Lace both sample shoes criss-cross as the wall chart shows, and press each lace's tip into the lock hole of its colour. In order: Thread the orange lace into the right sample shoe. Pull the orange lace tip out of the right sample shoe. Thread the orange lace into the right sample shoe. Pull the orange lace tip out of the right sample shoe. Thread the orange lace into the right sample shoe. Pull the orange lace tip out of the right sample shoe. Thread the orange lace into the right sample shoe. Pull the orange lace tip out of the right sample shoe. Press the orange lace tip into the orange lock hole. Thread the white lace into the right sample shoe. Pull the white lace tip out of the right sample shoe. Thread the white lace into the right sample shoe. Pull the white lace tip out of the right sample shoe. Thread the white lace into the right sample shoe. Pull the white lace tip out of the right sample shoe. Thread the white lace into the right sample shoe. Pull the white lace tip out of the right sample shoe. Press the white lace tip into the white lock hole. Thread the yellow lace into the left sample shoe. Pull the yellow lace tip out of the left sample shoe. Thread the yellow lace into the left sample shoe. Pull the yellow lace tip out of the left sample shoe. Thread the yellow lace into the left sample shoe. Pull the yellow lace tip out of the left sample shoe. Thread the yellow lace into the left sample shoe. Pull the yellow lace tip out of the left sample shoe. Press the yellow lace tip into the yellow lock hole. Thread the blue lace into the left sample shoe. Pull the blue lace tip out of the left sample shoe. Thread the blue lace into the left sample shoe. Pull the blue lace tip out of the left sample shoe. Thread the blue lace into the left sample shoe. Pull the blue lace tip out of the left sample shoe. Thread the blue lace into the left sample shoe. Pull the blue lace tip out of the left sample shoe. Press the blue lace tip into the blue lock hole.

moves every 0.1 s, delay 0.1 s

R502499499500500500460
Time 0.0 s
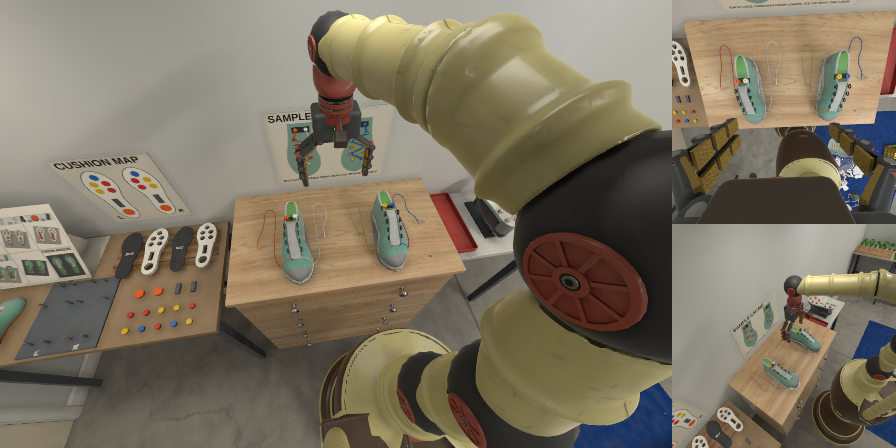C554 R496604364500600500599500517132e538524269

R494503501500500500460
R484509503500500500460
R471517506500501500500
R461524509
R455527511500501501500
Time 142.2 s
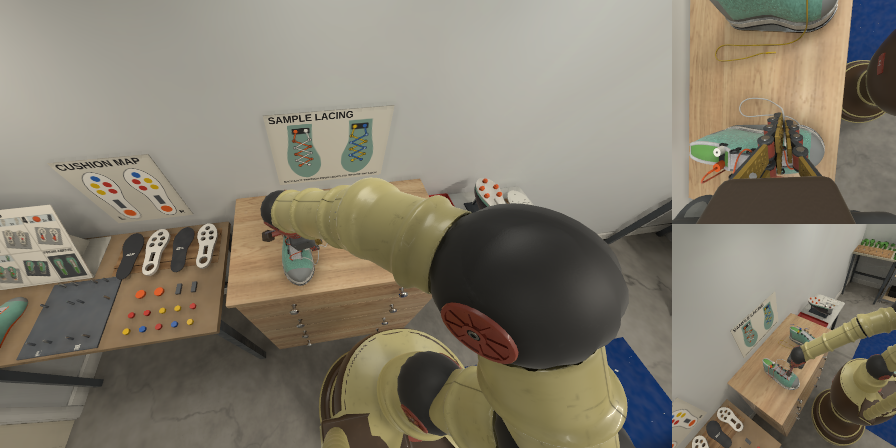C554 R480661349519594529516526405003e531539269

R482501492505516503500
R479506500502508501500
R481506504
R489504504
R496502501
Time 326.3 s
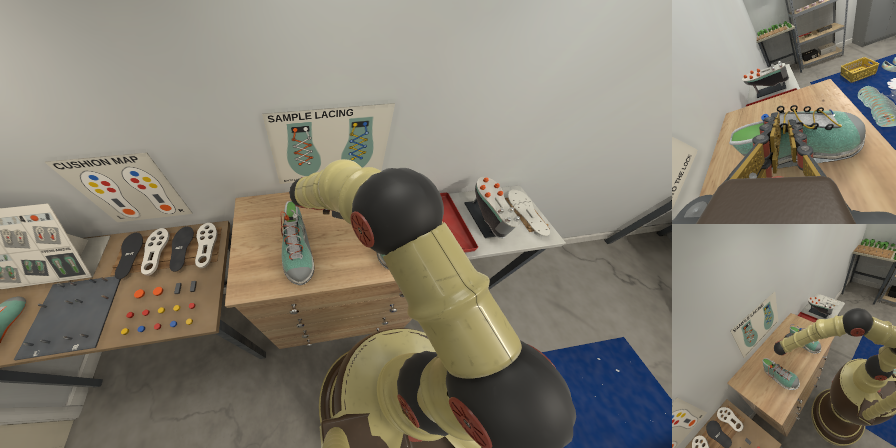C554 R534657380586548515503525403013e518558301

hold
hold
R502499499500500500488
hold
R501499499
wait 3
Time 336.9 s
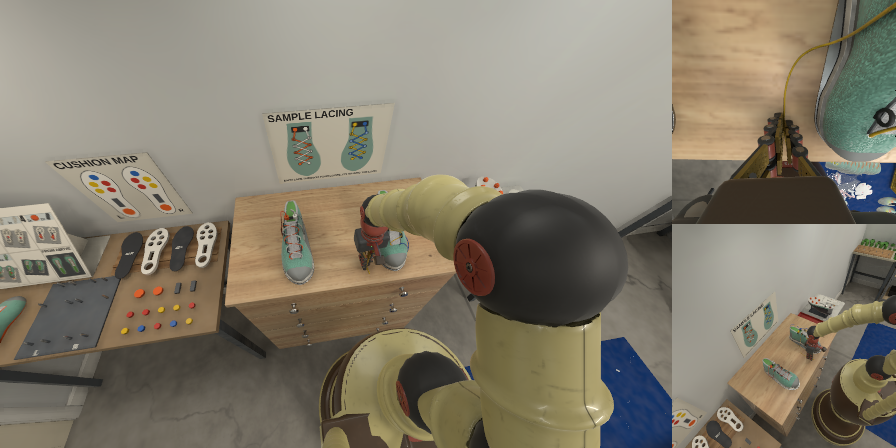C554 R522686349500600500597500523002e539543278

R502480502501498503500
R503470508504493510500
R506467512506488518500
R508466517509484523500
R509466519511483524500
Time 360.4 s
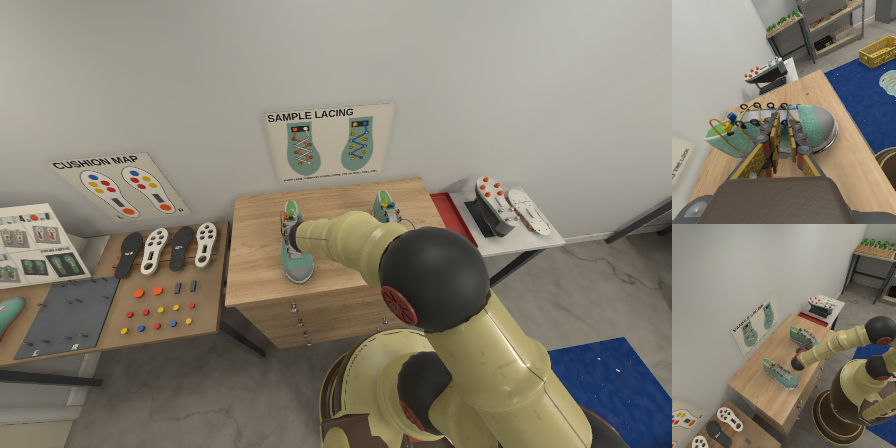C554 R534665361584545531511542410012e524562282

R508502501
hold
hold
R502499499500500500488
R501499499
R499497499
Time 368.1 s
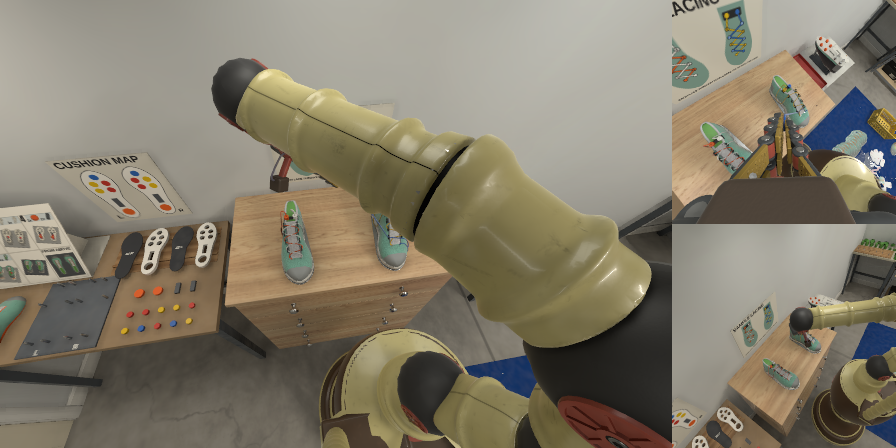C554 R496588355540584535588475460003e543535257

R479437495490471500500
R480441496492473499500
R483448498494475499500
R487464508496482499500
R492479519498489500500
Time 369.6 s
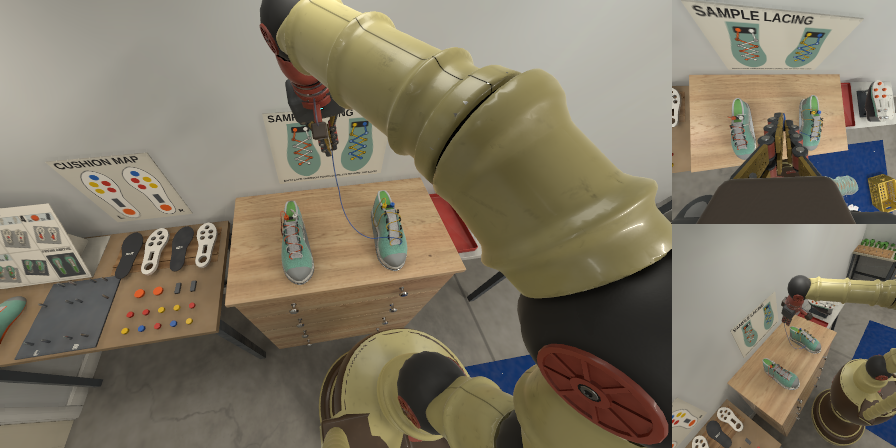C554 R495592375511592537598483513003e542534260

R525562513499499506500
R525562511499499507500
R525562509500499507500
R524562507500499506500
R523562500500500505500
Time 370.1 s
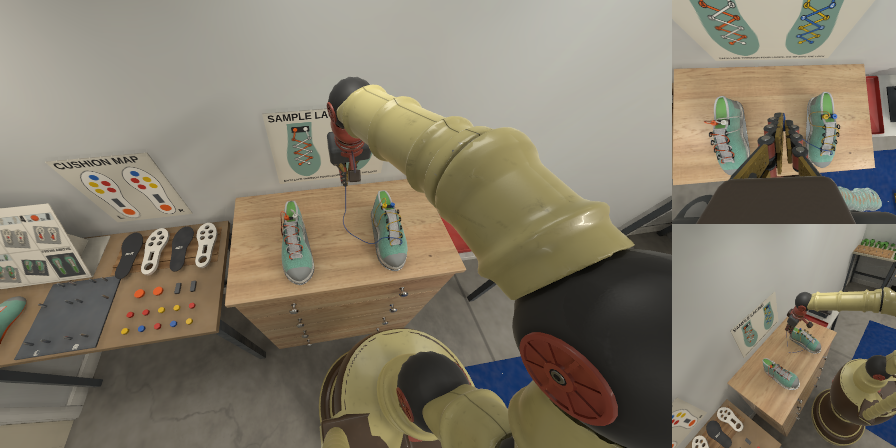C554 R507624381500594535599494515003e542538261

R522561493499500504500
R520557483500500503500
R518553476500500502500
R516547470500500502500
R514545466
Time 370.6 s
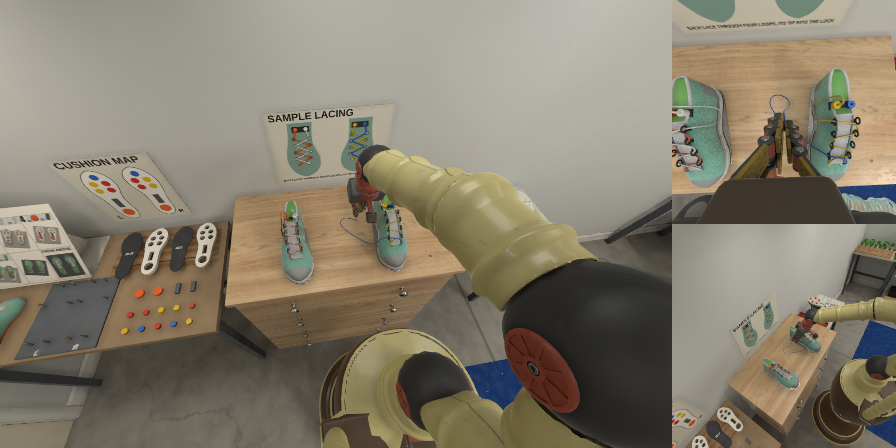C554 R515653373495594534599500516003e543542259

R513543464
R513543463
R512542463
R512540464
R510532468
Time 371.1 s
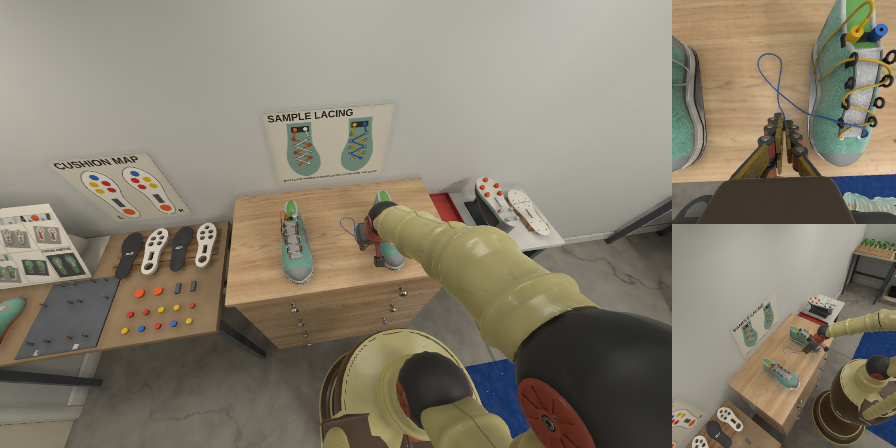C554 R521675355494594535599500516003e544546252

R509524472
R507514475
R506508477499500500514
R504503486500500500512
R502501495
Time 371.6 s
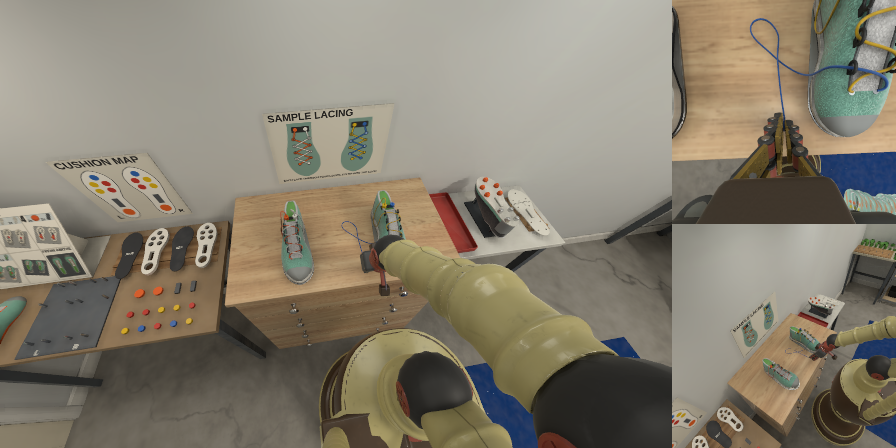C554 R524683343494594535599500516003e546547245

R501500500499500500500
hold
hold
hold
hold
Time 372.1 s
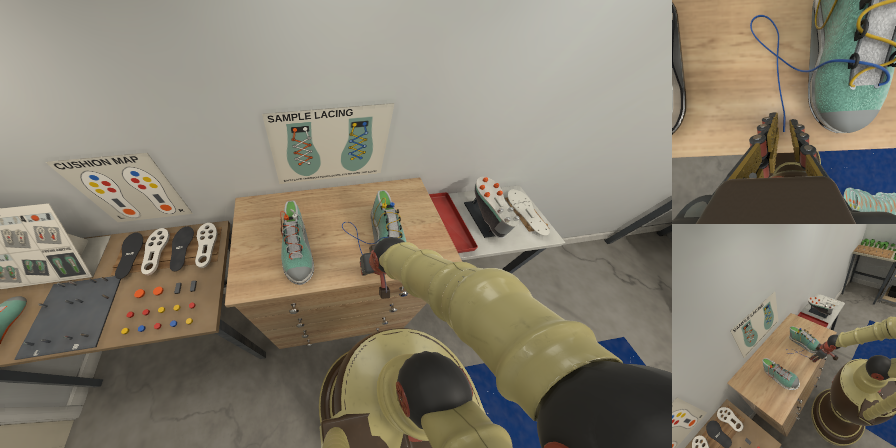C554 R524683342494594534599500516018e546547245

R502499502498500500500
R500498509491500499500
R499497516483500497500
R498497522478500496500
R498499521478500497500
R499500514485500498500
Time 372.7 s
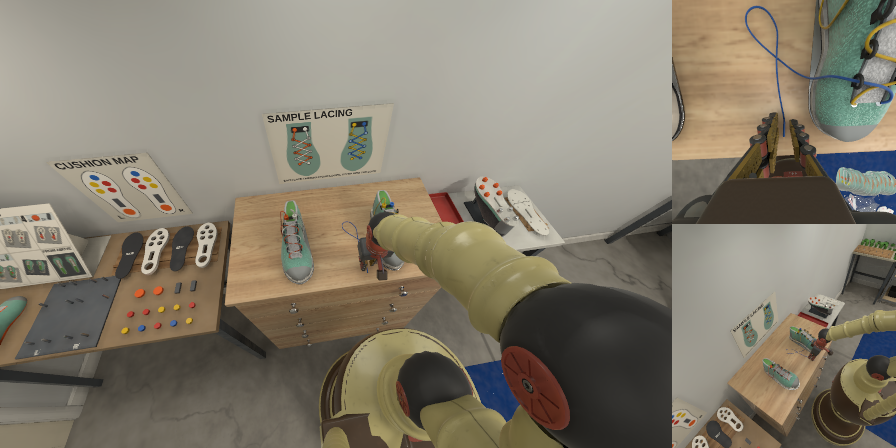C554 R523682349499599511599500516018e541545268

R501501506493500499500
Re499513499
R502499499500500500500
hold
hold
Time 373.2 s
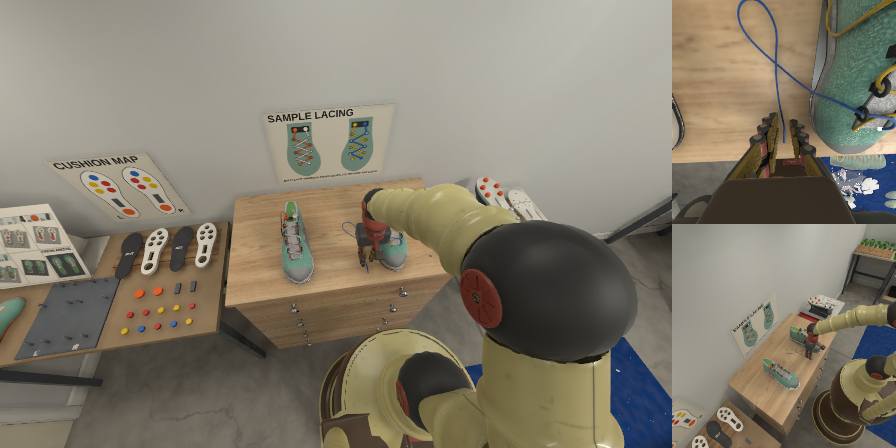C554 R523682351500600500599500516018e540547273

hold
R501499500
R502501498
R503506496
R503510496500499500500
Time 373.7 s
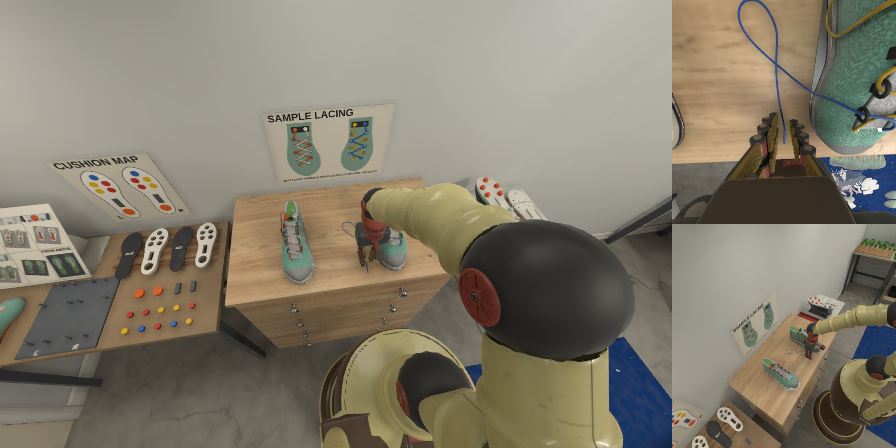C554 R523683351500600500599500516018e540547273

R502510498
R501507499
hold
R501503500500500500491
R501503500500500500491
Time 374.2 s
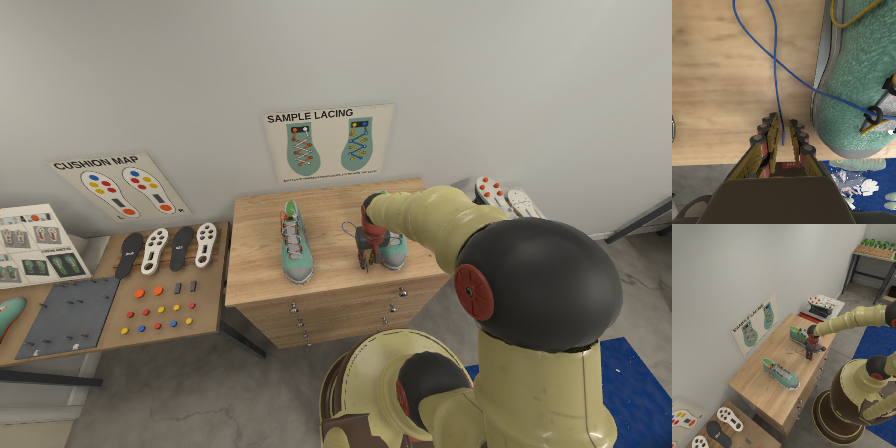C554 R523686350500600500599500517018e540548275

R501503500500500500491
hold
hold
hold
R502502500500500500494
hold
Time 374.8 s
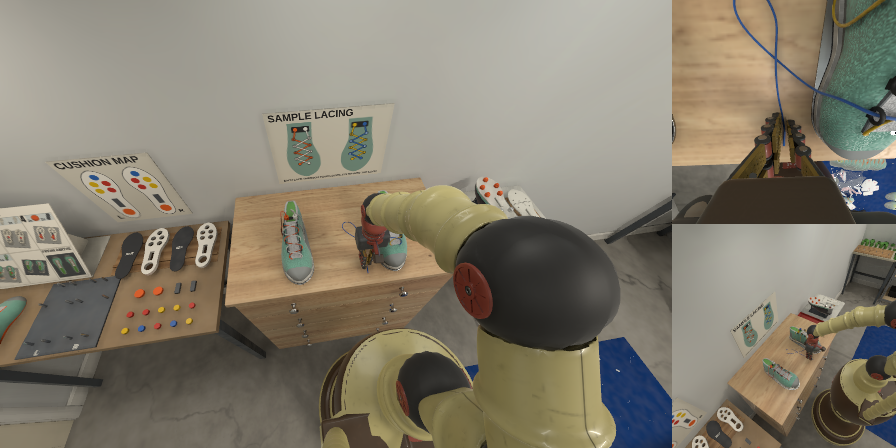C554 R523686350500600500599500517007e540548275

R502501500500500500495e501506494
hold
hold
hold
hold
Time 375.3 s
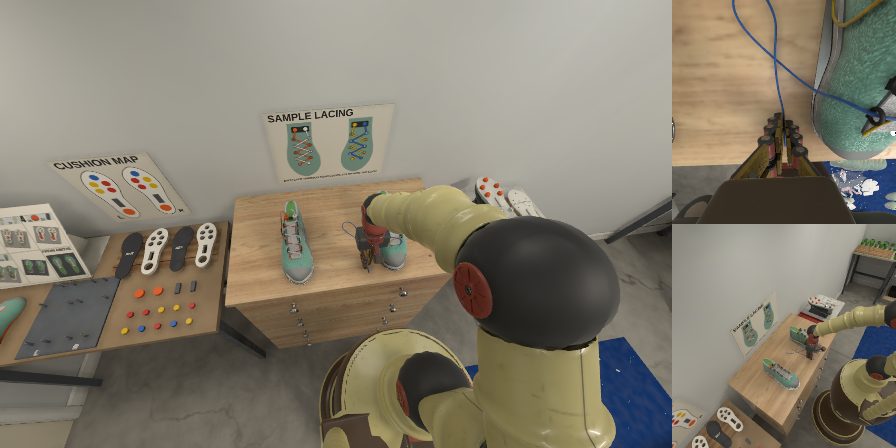C554 R523686350500600500599500517002e540548275

hold
hold
hold
R501490500501498500500
R502480501501495501500
R504475503502486503500
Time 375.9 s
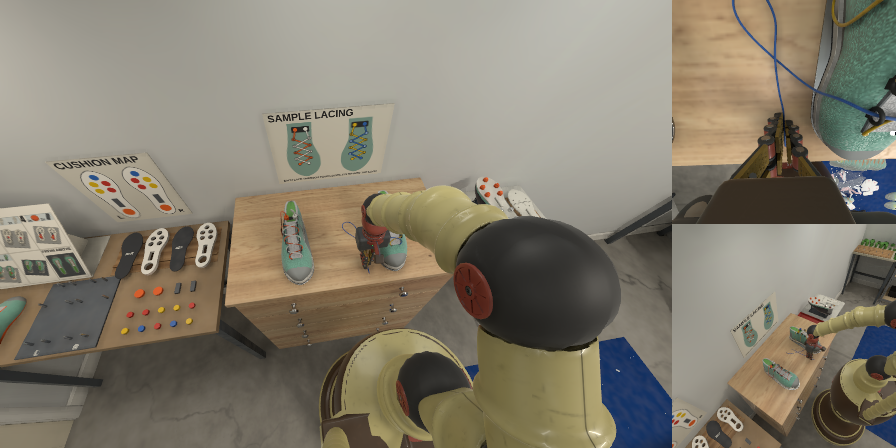C554 R523684350500600501598500519002e541546271

R506477504503476504500
R507477507505470504500
R507478508506468504500
R507480507507468503500
R507480507508468503500
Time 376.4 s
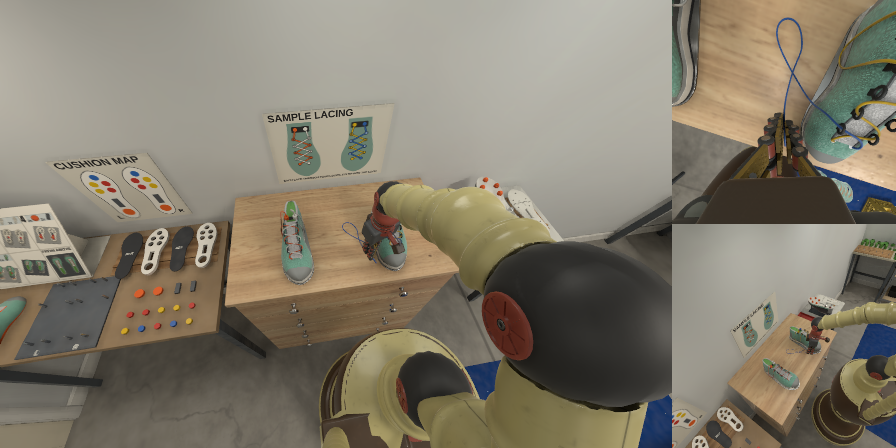C554 R525672353491599507580503560002e543544264

R507480507509468502500
R507482507509467502500
R507483507509467501500
R507484507510468501500
R507484507511469500500
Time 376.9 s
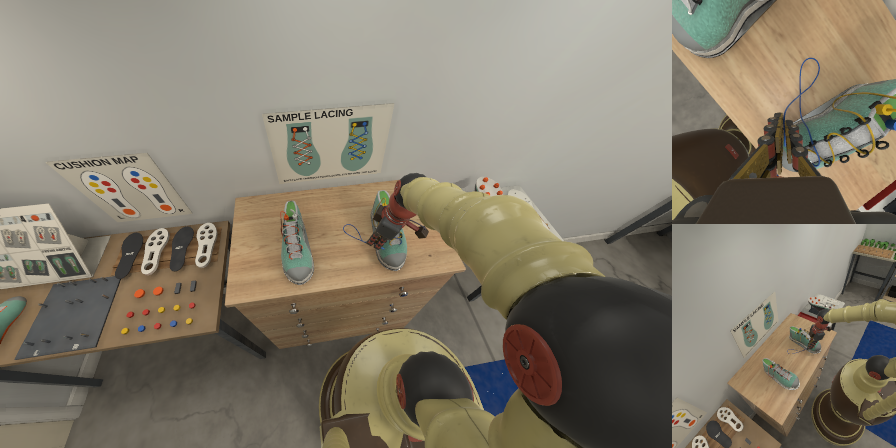C554 R528663357481597515534492594002e543543257

R508485507512469500500
R509485508512469500500
R510487509512471499500
R514494512509479499500
R518501513506487499500
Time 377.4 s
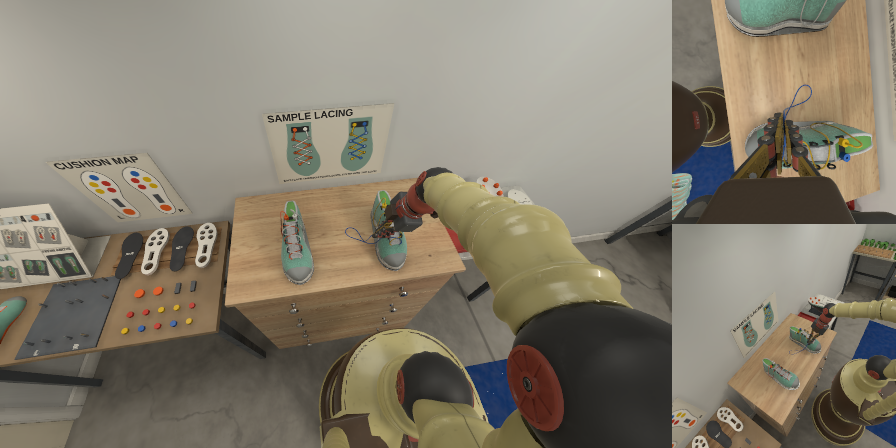C554 R532656361472593522482472594002e543545255

R519505514503494500500
R517506511
R512505507
R507502503
Re498513494
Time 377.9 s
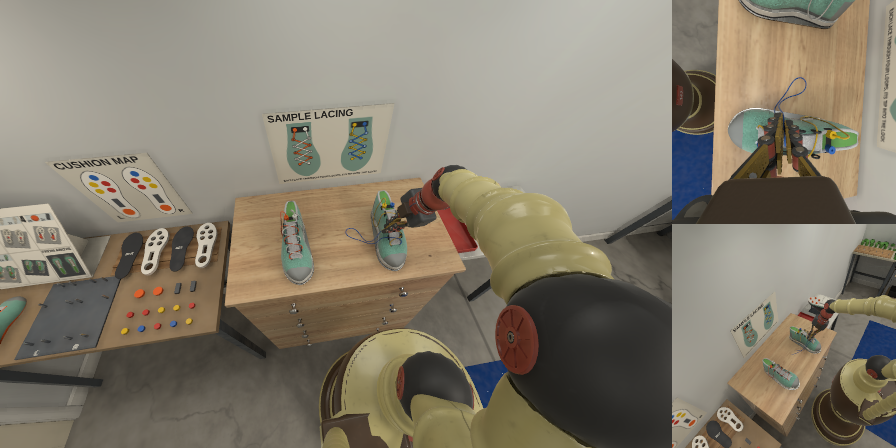C554 R540658366470593523475469592002e544546260

R502500500
hold
hold
R501499500500499500500
hold
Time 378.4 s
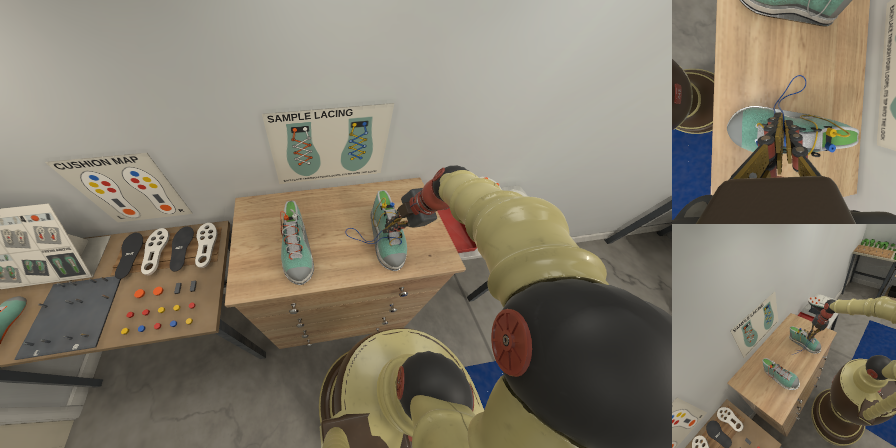C554 R540658366470593523475469592002e544547260

R502501500
R503503500
R504504501
R505503501
R506502501
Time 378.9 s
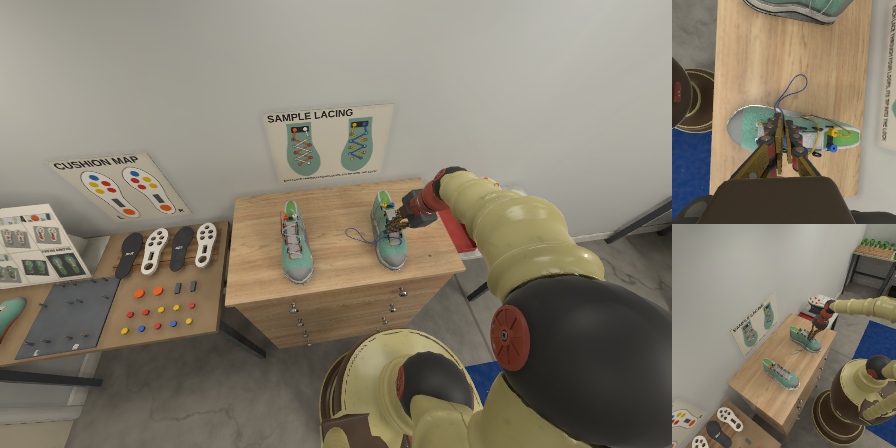C554 R541660366470593523474469591002e544548261

R506501502
R506500502
R505500502
R505500501
R506501501
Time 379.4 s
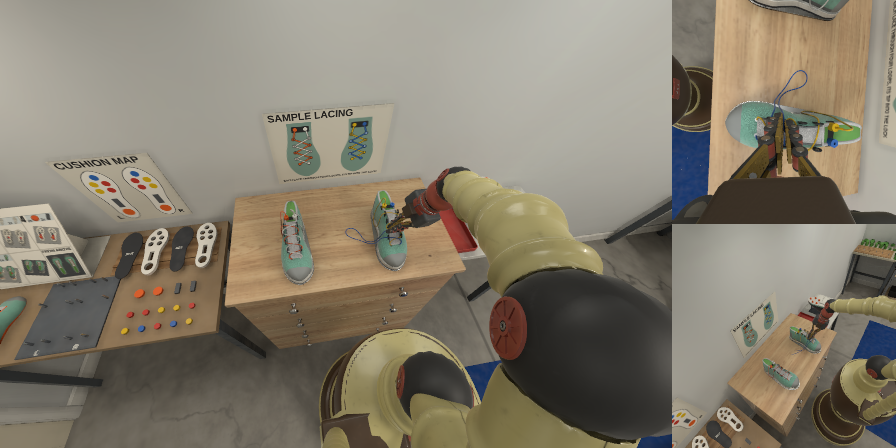C554 R543660367470593523474469591002e544548262

R506500502
R505501502
R505500502
R506500501
R505500501
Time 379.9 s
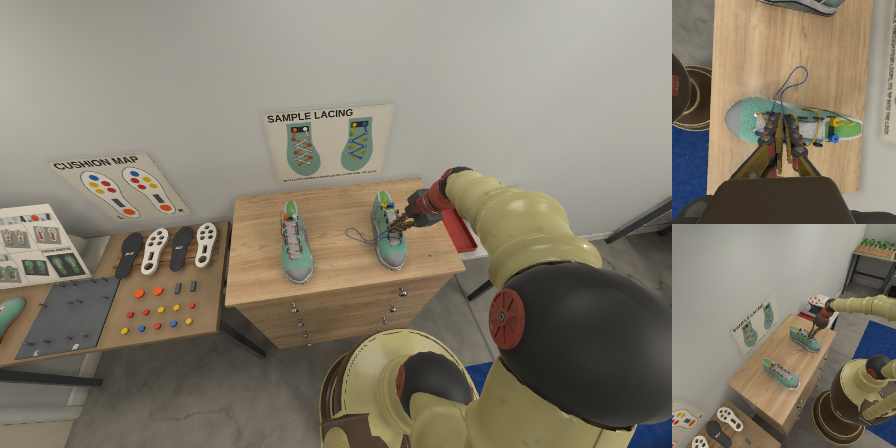C554 R546661368470593523474469591002e545548263

hold
hold
hold
hold
hold
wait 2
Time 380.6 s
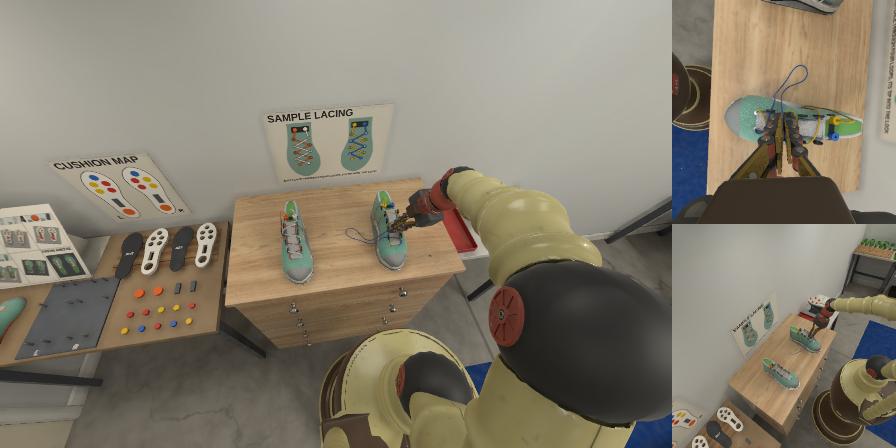C554 R546661368470593523474469591002e545548264

hold
R501499500500500500514
R501499500500500500510
hold
R501500500
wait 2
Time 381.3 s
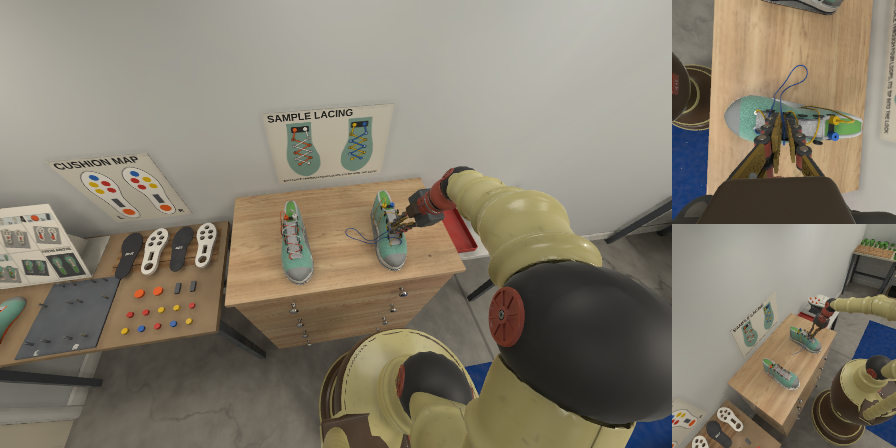C554 R546661368470593523474469591013e545548264

R503495499499500502500
R508487498498500505500
R513485499496499513500
R516491503492498523500
R517497507490498529500
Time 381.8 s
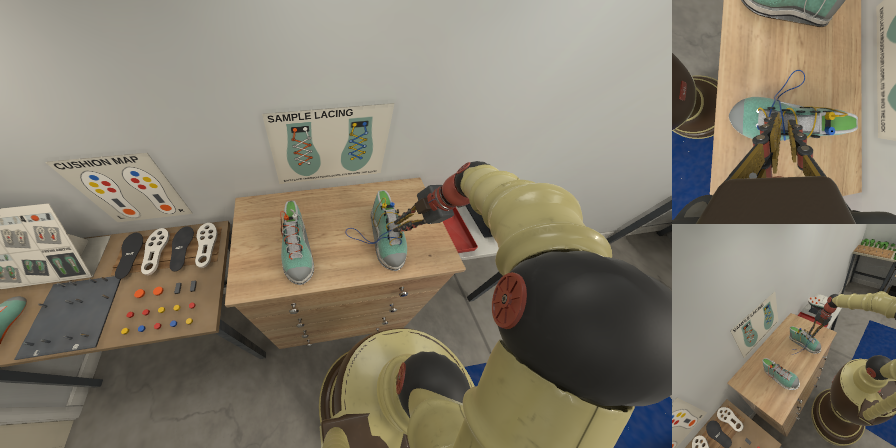C554 R550656368454587517478470593013e549548271

R515500508491498529500
R511501506494498522500
R507502502497499512500
R504501500499500505500
hold
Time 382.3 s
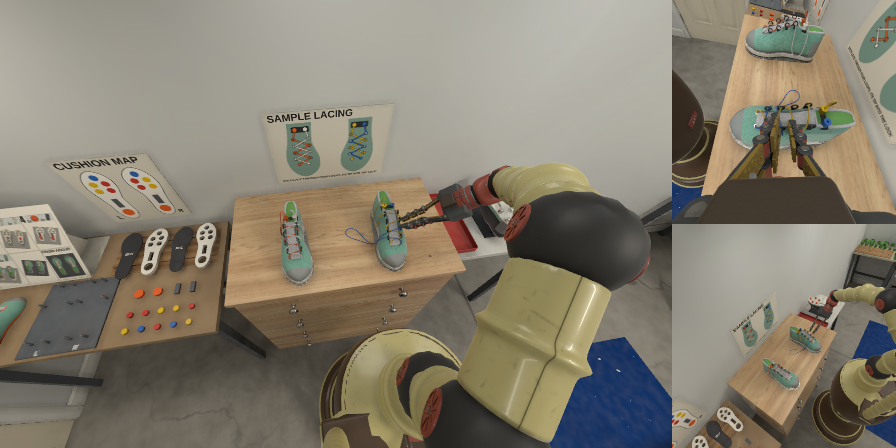C554 R554657370429570508485474595013e561554287

hold
hold
hold
hold
hold
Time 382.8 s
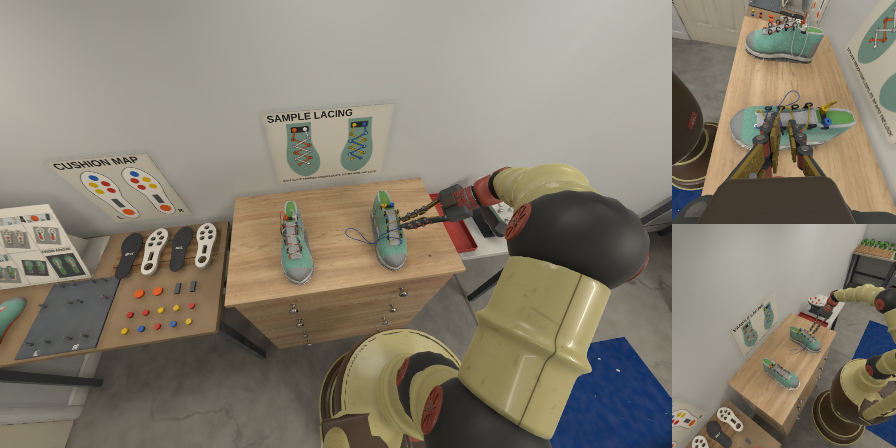C554 R554657370429570508485474595013e561554288

hold
hold
hold
hold
hold
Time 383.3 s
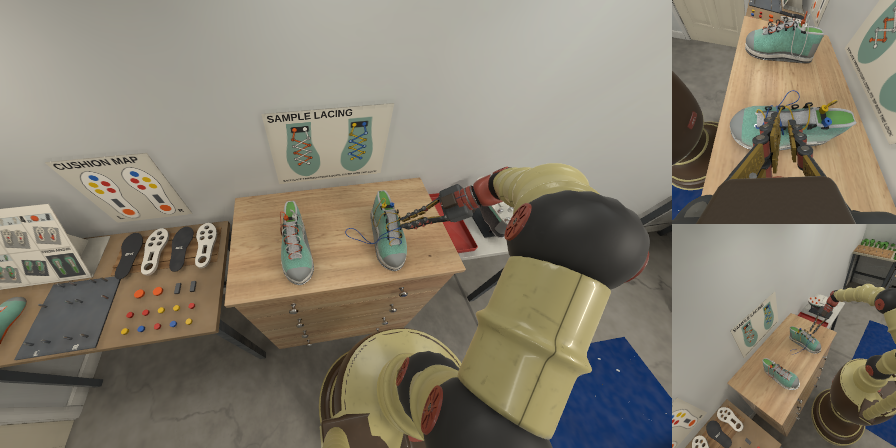C554 R554657370429570508485474595013e561554288

hold
hold
hold
hold
hold
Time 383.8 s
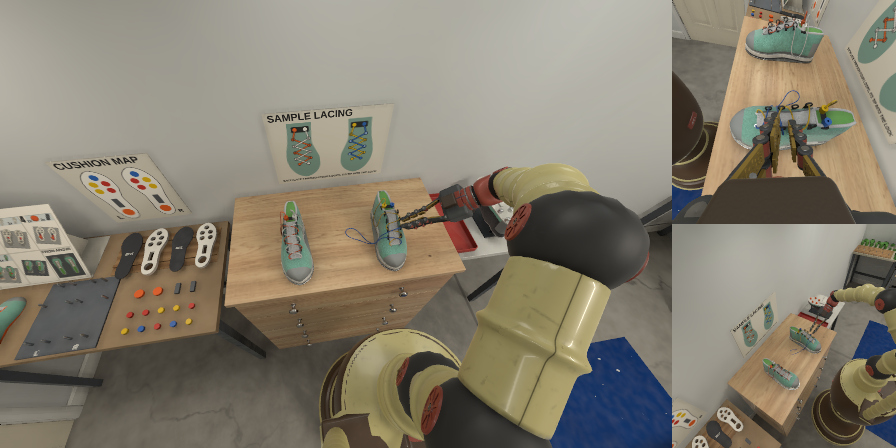C554 R554657370429570508485474595013e561554288

hold
hold
hold
hold
hold
